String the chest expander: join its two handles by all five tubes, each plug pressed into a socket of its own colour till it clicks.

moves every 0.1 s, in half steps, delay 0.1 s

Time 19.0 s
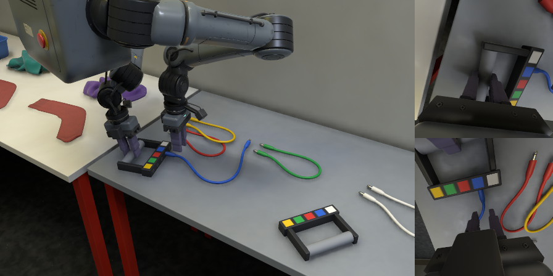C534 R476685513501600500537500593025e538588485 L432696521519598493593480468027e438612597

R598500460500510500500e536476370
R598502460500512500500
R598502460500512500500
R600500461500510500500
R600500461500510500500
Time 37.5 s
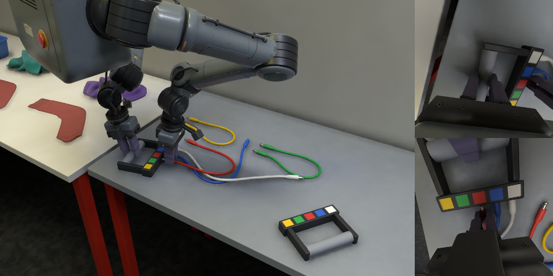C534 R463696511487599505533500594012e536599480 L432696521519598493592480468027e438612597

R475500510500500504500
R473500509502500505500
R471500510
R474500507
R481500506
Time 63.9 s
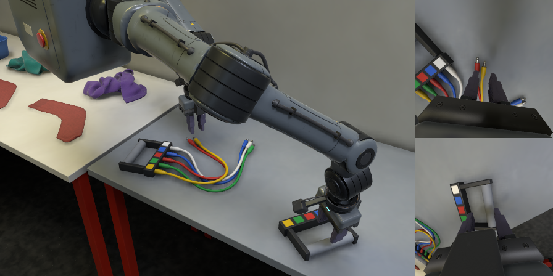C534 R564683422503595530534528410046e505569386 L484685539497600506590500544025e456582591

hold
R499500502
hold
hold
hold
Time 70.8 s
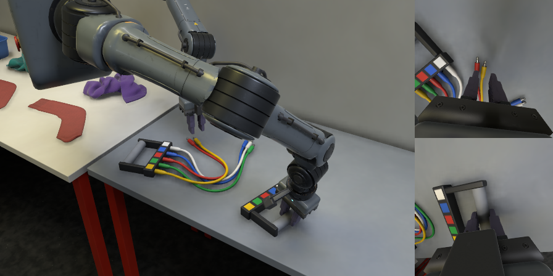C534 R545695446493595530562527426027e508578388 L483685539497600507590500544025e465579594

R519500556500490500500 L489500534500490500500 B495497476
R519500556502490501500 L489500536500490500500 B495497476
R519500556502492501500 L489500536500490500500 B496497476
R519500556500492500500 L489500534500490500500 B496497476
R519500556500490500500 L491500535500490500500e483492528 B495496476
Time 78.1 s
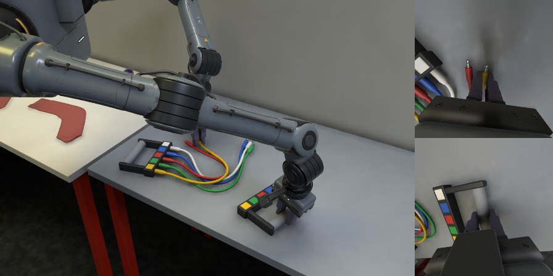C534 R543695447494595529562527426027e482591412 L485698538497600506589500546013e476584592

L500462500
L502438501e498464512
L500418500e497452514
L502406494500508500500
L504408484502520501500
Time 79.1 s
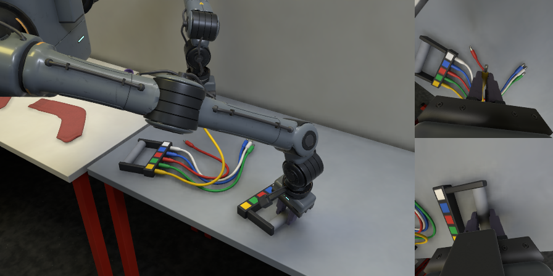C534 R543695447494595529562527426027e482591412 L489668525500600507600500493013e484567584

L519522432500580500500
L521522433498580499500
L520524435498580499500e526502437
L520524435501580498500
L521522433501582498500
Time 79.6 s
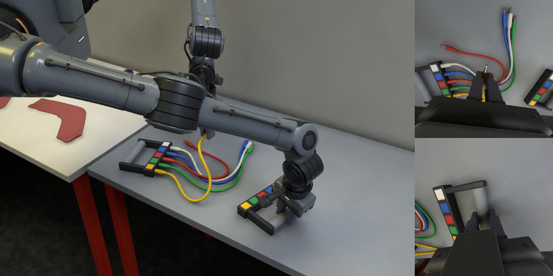C534 R543695447494595529562527426027e482591412 L494674507505600505566500425013e493569565

L519522432500582500500
L519522432498580499500
L519522432498580499500e511500438
L518522434500580500500
L518522434500580500500
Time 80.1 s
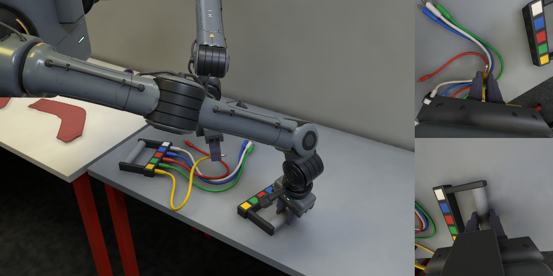C534 R543695447494595529562527426027e482591412 L500680488507600500494500400013e496570547

L518522434500580500500
L518522436500578500500
L518524441500572500500
L516528451498554499500
L516532463498532499500
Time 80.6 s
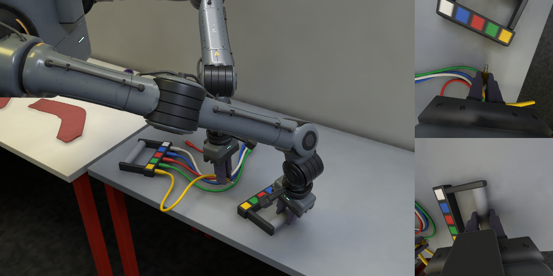C534 R543695447494595529562527426027e482591412 L505687470505600495430500429013e496572530

L514532473e493536478
L513528483e493536489
L507518494500500500500
L503506499
hold
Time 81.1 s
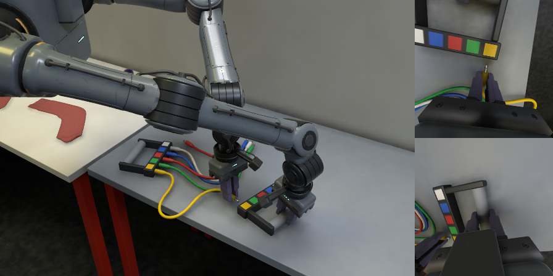C534 R543695447494595529562527426027e482591412 L508694465504600494423500436013e495579526

hold
hold
L504506495
L509512488
L509510486
L509504488
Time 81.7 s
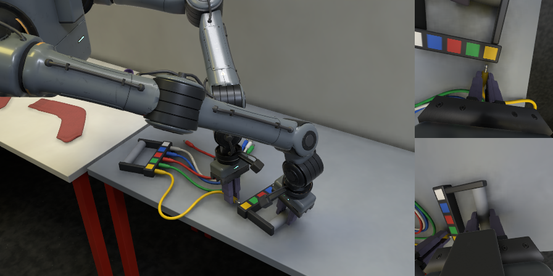C534 R543695447494595529562527426027e482591412 L509696463504600494423500436013e494580524

L508500490
L507500488
L511498483499500497500
L512498479497498497500
L515498476497496497500
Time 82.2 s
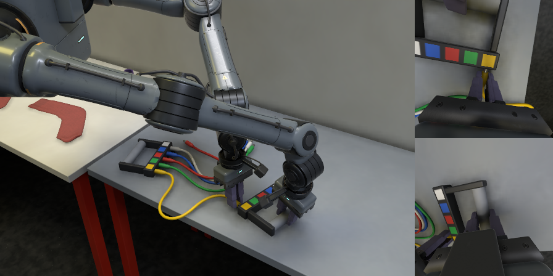C534 R543695447494595529562526426027e482591412 L511696460505600495423500436013e493581521

L516498474497496497500
L517498472
L517498472495496496500
L512498479
hold
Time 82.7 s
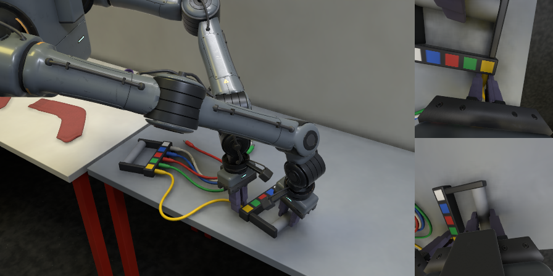C534 R545695445495596528564524427027e482590412 L513696456505600495426500433013e492582517

hold
L506498496496502499500
L502498505498504499500
L500498513498506499500
L496498516498506499500
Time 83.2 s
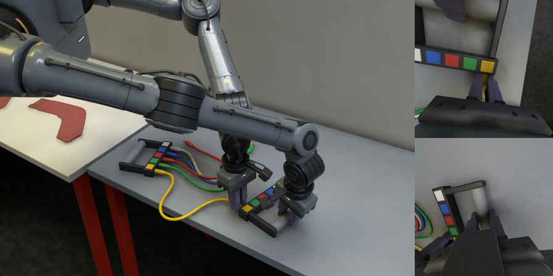C534 R544695446495596529562525426027e482591412 L513696458504600495424500435013e493582519

L496498516500504500500
L494498515502504501500
L494498511
L495500507
hold
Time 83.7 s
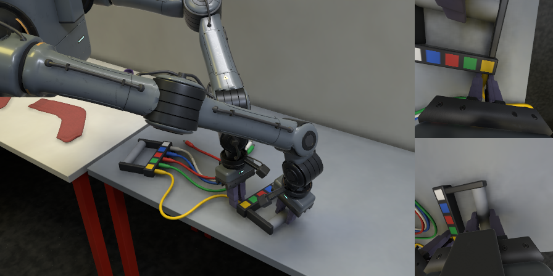C534 R543695448494595530561528426027e482591412 L512696461505600495422500437013e494581521

hold
L496500505500500500512
hold
hold
hold
hold
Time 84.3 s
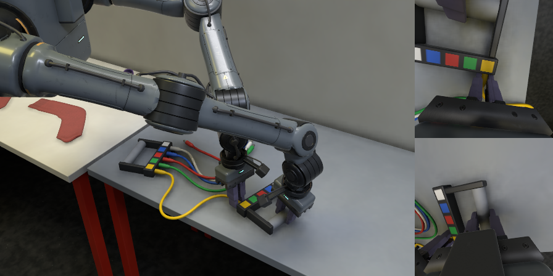C534 R543695447494595530561527426027e482591412 L512696461505600495422500437025e494581522

hold
L500490500
L497472501
L501456515500488500500
L507448539500468500500
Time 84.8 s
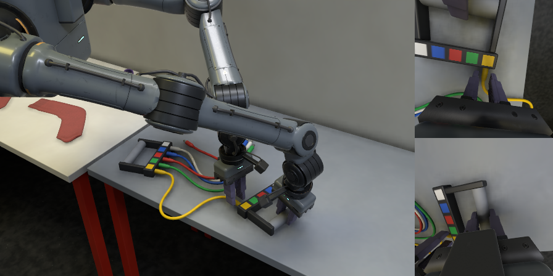C534 R543695447494595529562526426027e482591412 L511690463505600495425500434025e495577525

L515458563499448502500
L519482580499430502500
L522498589502422501500e501506571
L521502591502420501500e497508570
L524502590500418500500e493508576
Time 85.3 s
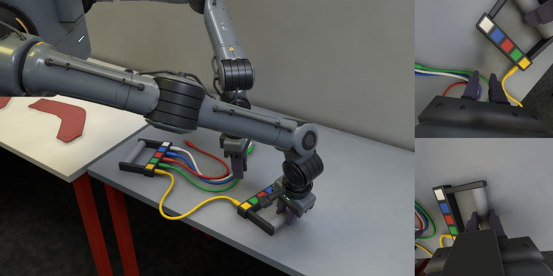C534 R543695447494595529562526426027e482591412 L517685484507600499481500402025e496576545

L523502592500418500500e490510573
L523502592500418500500e487508568
L522502589500418500500
L522502589500420500500
L523500588500420500500
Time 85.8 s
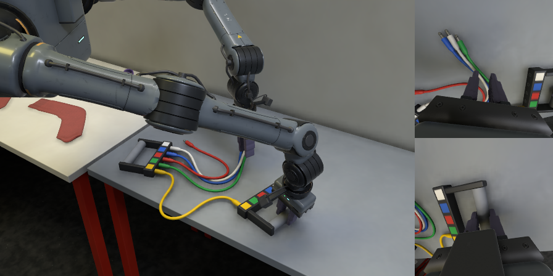C534 R543695447494595529562526426027e482591412 L523685509506600503557499418025e492579564

L518502577500430500500
L514502559500446500500
L509500540500464500500
L506500524500478500500
L504500512502490501500
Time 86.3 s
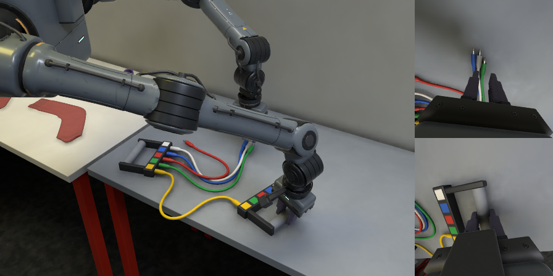C534 R543695447494595529562526426027e482591412 L527685524504600506588500452025e488580573

hold
L501500498500500500500
hold
hold
L511506511
L526514522
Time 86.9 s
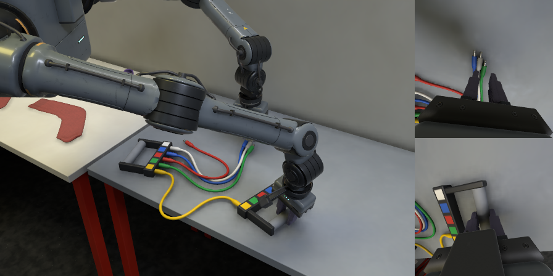C534 R543695447494595529562526426027e482591412 L528686525503600506588500453025e488581573

L535522532500502500500
L539526534
L529532526
L514534514
L505534504
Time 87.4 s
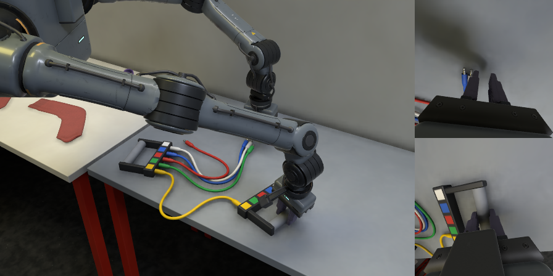C534 R543695447494595529562526426027e482591412 L536694533503600506588500452025e489585571

L499530502e502510488
L490516505
L482504508
L479500511
L479500511
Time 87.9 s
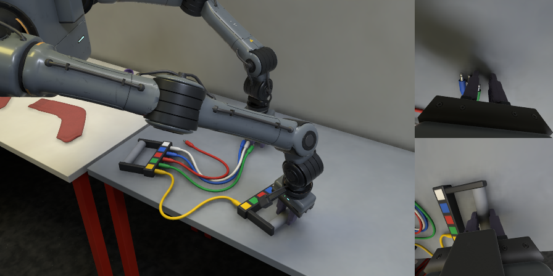C534 R543695447494595529562526426027e482591412 L532698534503600506588500452025e488586572

L491500501
L503500493
L503500480
L494500476
L488500476
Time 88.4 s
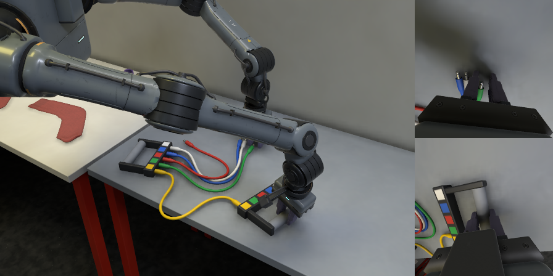C534 R543695447494595529562527426027e482591412 L531698531503600506588500452025e488586572

L487500478
L488500476
L488500476
L489500479
L490500481
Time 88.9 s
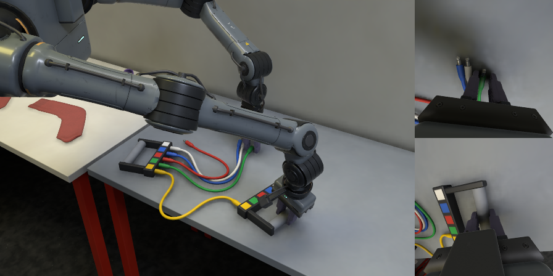C534 R543695447494595529562527426027e482591412 L528698525503600506588500452025e489587569

L493500489
hold
hold
L502500501500500500475
hold
hold
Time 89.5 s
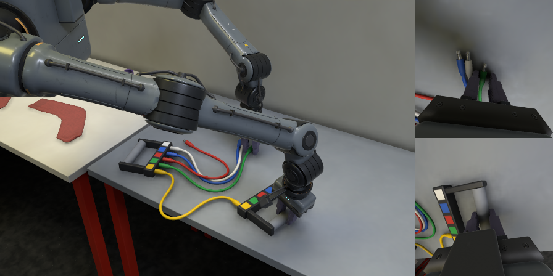C534 R543695447494595529562527426027e482591412 L527698524503600506588500452025e489587569

hold
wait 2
L500500500
hold
hold
L500482500
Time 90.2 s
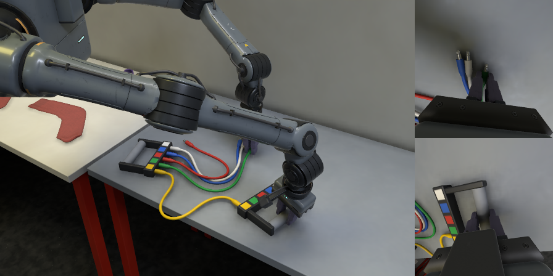C534 R543695447494595529562527426027e482591412 L527698524503600506588500452013e489587569

L500460500
L501434498500502500500
L498416493500508500500
L492420476500530500500e506450507
L484438451501554503500e511454487
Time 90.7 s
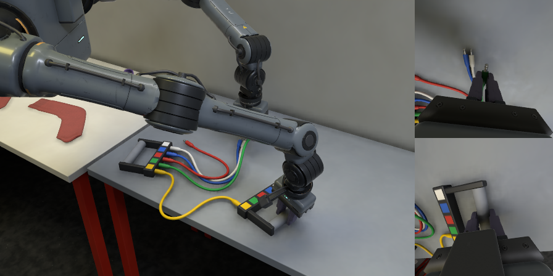C534 R543695447494595529562527426027e482591412 L526680521505600505582499443013e489577573

L480472435502570501500e516474468
L478502428500580500500e519490456
L476518427500582500500
L479518426500582500500
L477520425500582500500
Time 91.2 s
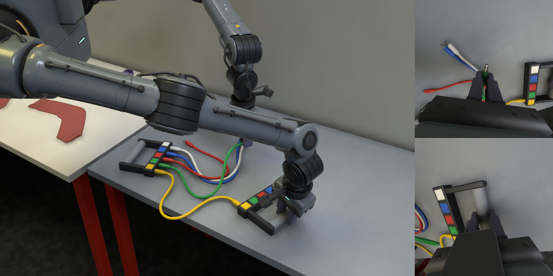C534 R543695447494595529562527426027e482591412 L520679502507600502521500402013e494574561

L477522425500582500500
L476522427500582500500
L476522427500582500500
L478520428498580499500e506498434
L478520432499574502500e502496437
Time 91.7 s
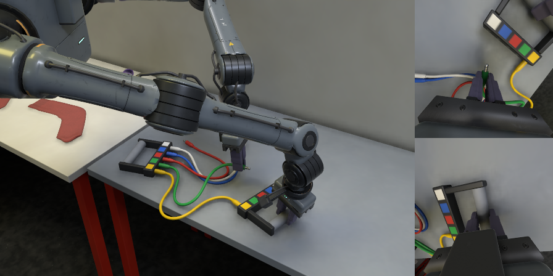C534 R543695447494595529562527426027e482591412 L514685481506600496445500416013e496575544

L491526445500554500500e500506444
L501534458498534499500
L506532472500516500500
L509528482500504500500
L507518492
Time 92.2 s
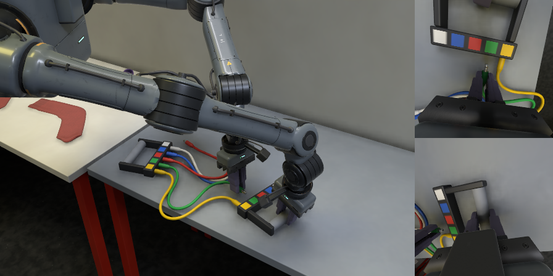C534 R543695447494595529562527426027e482591412 L514693470504600495423500436013e495579531

L503506499
hold
hold
L503506493
L507512488500502500500
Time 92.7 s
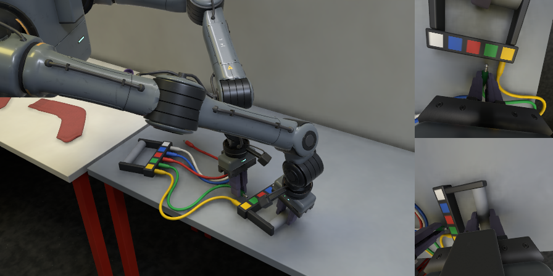C534 R543695447494595529562527426027e482591412 L514695470505600494423500436013e495580530

L507508488
L508502490
L508500490
L509500488
L510500485498498499500
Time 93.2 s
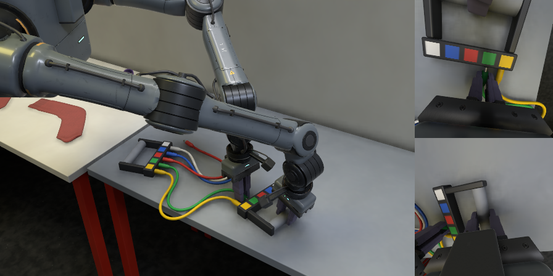C534 R543695447494595529562526426027e482591412 L516696467504600495423500436013e494582526

L513498482
L514498480497500497500
L515500478
L515500476495498496500
L516500474
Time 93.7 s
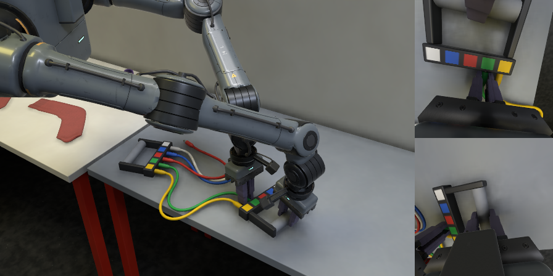C534 R544695446495596528562525426027e482591412 L519696463505600494424500435013e494583523

hold
L510498485
hold
hold
L503498497
L497498507498502499500
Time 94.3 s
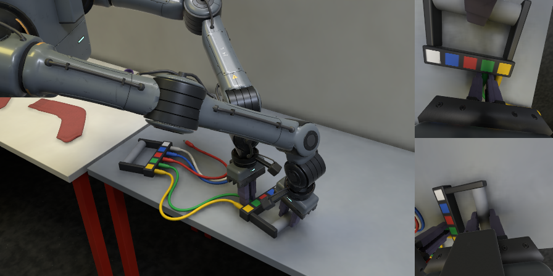C534 R544695445495596528563525426027e482590412 L519696462505600494424500435013e493583522

L492498516500504500500
L489498517500504500500
L491498512
hold
hold
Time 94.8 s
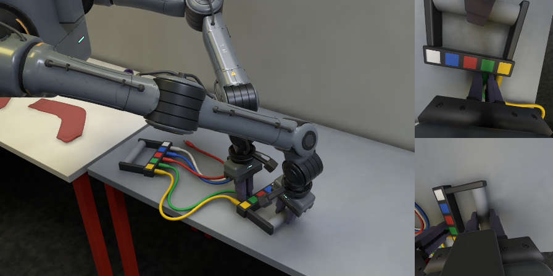C534 R543695448494595530562527426027e482591412 L518696465505600494423500437013e494582526

L497500503501500503512
hold
hold
hold
hold
hold
